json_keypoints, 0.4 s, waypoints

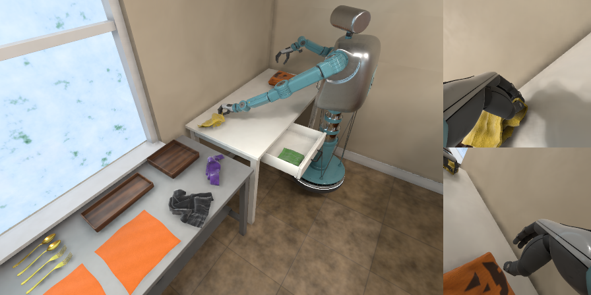R 561 -243 1010, 22 11 -97, 87 43 24, 44, tips 15 17 124, 21 76 125, 4 77 126. L 691 477 828, 48 6 -88, -87 -12 -48, 0, tips 16 -46 121, 22 -54 124, 5 -55 124. Base. Camera -180 1668 1759, 46 -61 -65, -82 -57 -4
{"right": {"points": [534.4, -255.6, 1126.8, 532.8, -256.6, 1002.7, 588.6, -229.3, 1018.2], "thumb": [14.8, 17.2, 124.3], "index": [21.2, 76.1, 125.5], "middle": [4.1, 76.6, 125.8]}, "left": {"points": [633.7, 468.9, 933.0, 682.0, 475.4, 822.9, 699.4, 477.9, 832.5], "thumb": [16.1, -45.9, 120.9], "index": [21.8, -53.9, 123.8], "middle": [4.8, -54.8, 123.6]}, "base": [0.0, 0.0, 0.000]}

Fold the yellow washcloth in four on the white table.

{"right": {"points": [534.4, -255.5, 1126.8, 532.7, -256.7, 1002.6, 588.8, -229.2, 1018.3], "thumb": [14.9, 17.0, 124.3], "middle": [4.1, 76.6, 125.7]}, "left": {"points": [626.7, 461.0, 950.4, 675.0, 467.4, 840.3, 692.4, 469.9, 849.9], "thumb": [20.2, -74.9, 103.9], "index": [19.0, -30.9, 112.1], "middle": [4.7, -43.8, 118.6]}}
